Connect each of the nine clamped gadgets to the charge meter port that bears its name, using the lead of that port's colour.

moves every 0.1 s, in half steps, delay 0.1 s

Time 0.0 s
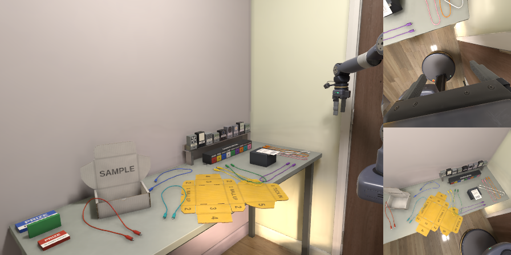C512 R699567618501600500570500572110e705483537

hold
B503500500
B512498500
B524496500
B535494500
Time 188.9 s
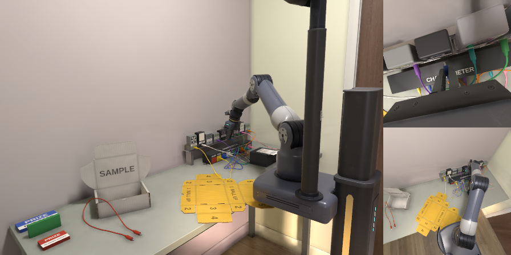C512 R555614681477594523570500571010e585522592

R500498497
hold
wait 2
R500498497
R498498496
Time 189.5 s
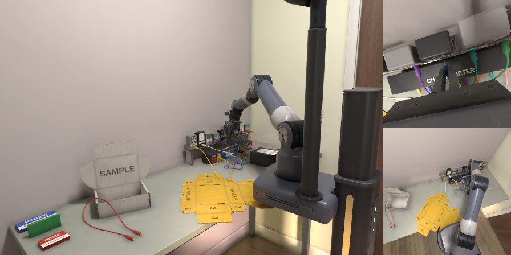C512 R555614681476594523570500571010e585522592

hold
hold
hold
R498498503
R492496507
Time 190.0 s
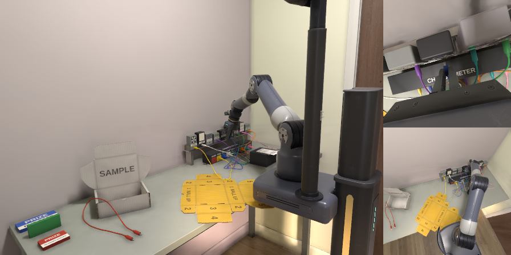C512 R554614681476594523570500571010e585522592

R492498507
R492498507
R492498507
R490498507
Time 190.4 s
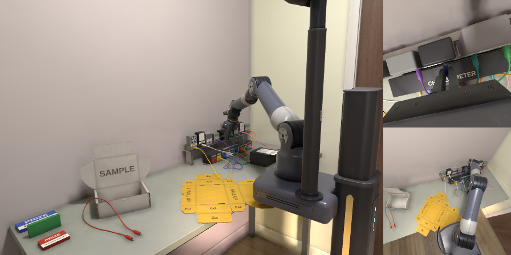C512 R553614683477594523570500571010e584524593

R487498510
R484496515
R481496518
R480498520
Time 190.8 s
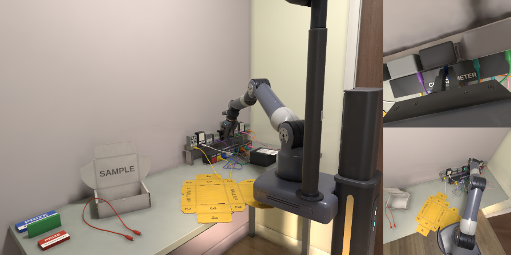C512 R551614684478595521570500571010e583527594

R482498517
hold
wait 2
R486498515
R495500506
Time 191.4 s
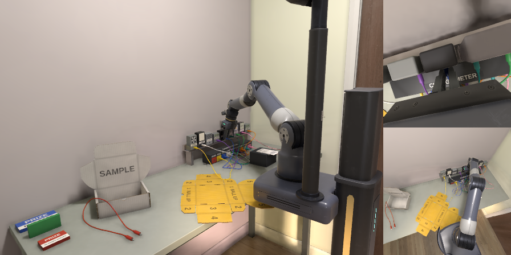C512 R551614684478595520570501571010e582529595

R502500497
R504498495
R504498495
hold
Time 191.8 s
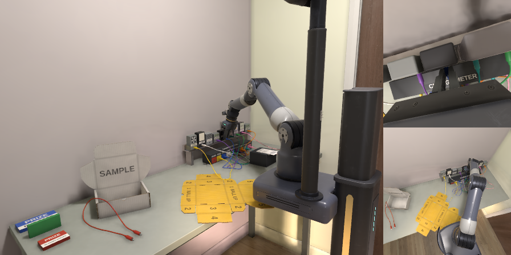C512 R551614684477594523570500571010e583526594

hold
R504498495500500500515
hold
hold
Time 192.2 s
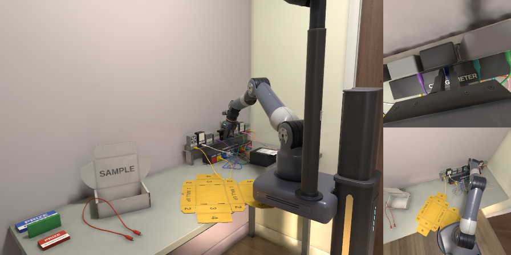C512 R551614684477594523570500571017e583526594

hold
R505488494
R509470484
R505462464500494500500
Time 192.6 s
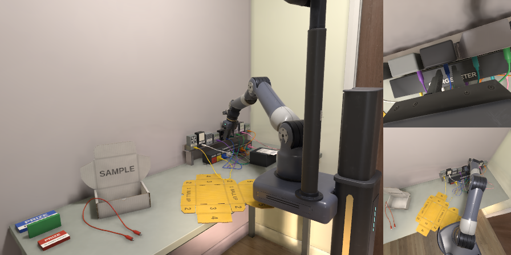C512 R552612683477594523570500571025e583525593

R491466438498484499500
R474476418498476499500
R460486406498470499500
R452494400500466497500
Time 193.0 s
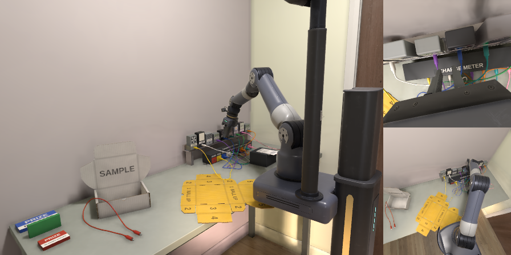C512 R547606666474595519558500582025e583510583

R451498399498464496500
R451498399497464498500
R452498400498464499500
R454498401500462497500
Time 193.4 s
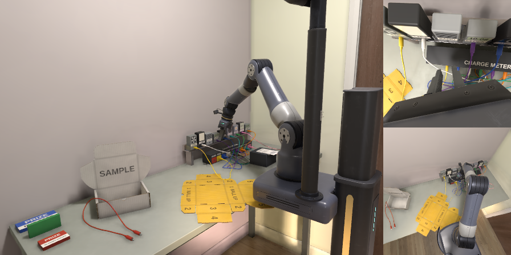C512 R536606644472595511534499594025e579502573

R454498404498462496500
R455498407498462499500
R457500411498462499500
R458500412500464497500
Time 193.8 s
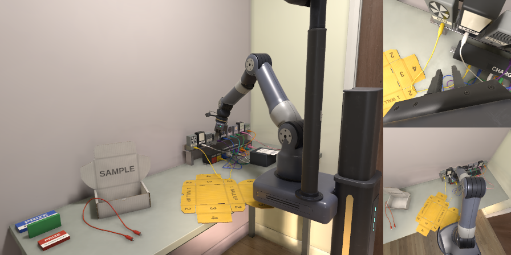C512 R526606624472596502505500600025e575497565

R458498412500462497500
R460498413500462497500
R462500417500462497500
R462500417500462497500
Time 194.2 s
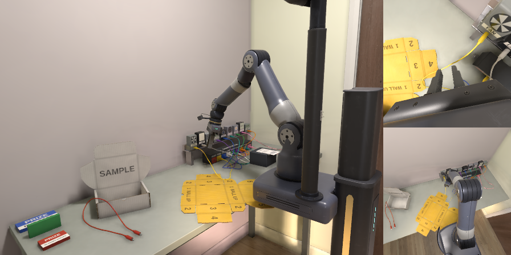C512 R517606606475597495477499597025e570494557

R464498418500464497500
R464498418501464498500
R462500420501462498500
R462500420500462497500
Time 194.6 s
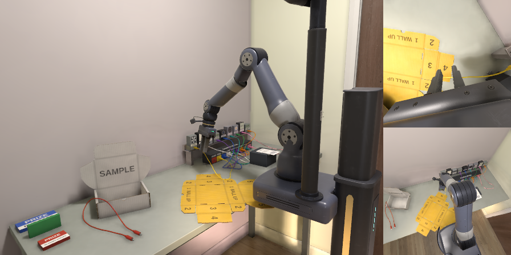C512 R509606588479597489451499587025e566492550

R465498419500462497500
R466498422500464500500
R464498421500464500500
R464498421501462498500
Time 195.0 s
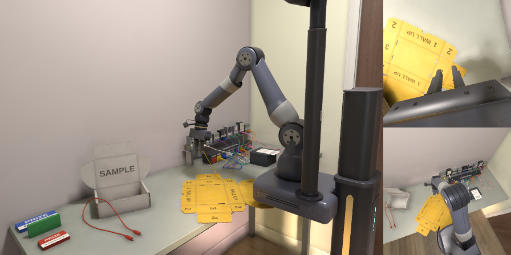C512 R502606573484598485431500572025e562492545

R464498421503462500500
R464500424503462500500
R466500422501462498500
R466500422501464498500
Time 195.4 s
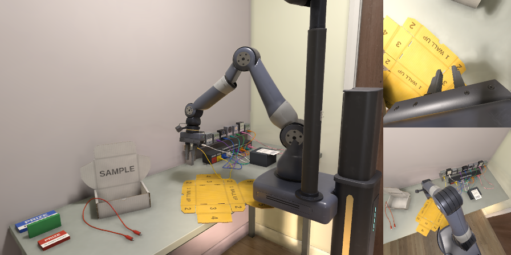C512 R493606556490598483413500550025e557492539

R464498421503464500500
R463498423502462501500
R463498423500462500500
R463500423501464498500
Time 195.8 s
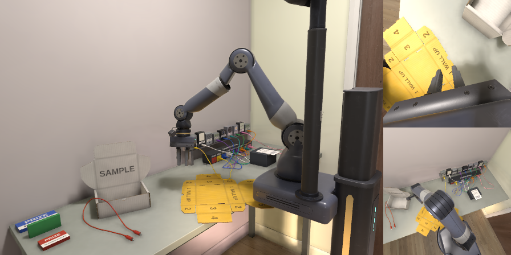C512 R485606539496598483403500523025e551494531

R464498421503464500500
R464498421502462501500
R464498418502462501500
R462500417502462501500
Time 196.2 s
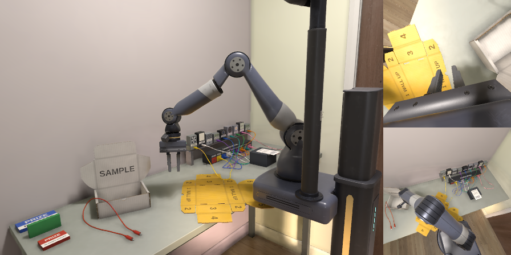C512 R476606522501599484400500495025e545498523

R459498417502462501500
R461498419502464501500
R460498416502464501500
R457498411502462501500
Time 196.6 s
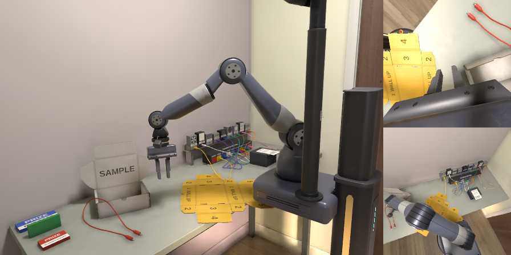C512 R466606501506599487407501464025e536506512

R455500409502462504500
R456502408502464504500
R456506408502464501500
R457522411502464501500
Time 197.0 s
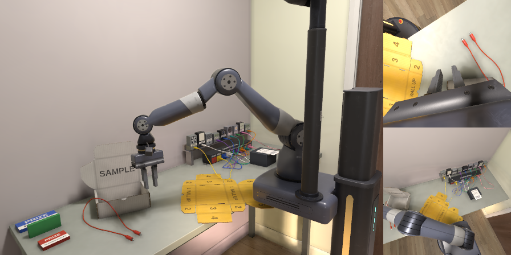C512 R457606483507599490418500442025e531513504

R461546419500466503500
R468560436500470503500
R479568457500476503500
R489560474499482502500
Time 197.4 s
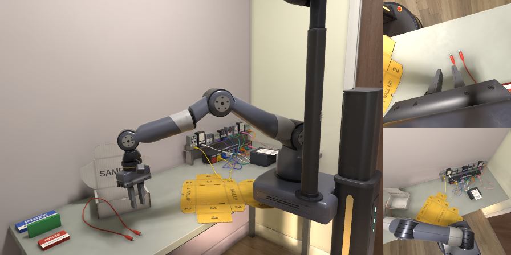C512 R448619466508599494436501423025e521534492

R495544484499490502500
R497526490499496502500
R500510497
hold
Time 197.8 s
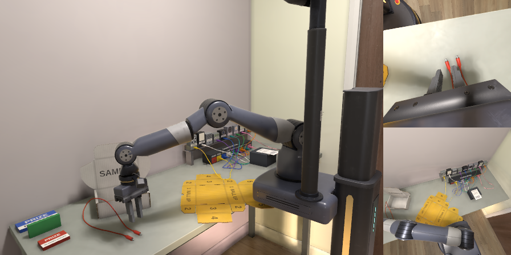C512 R447626464508599494440500420025e519539490

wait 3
R503498502
R505498504
hold
hold
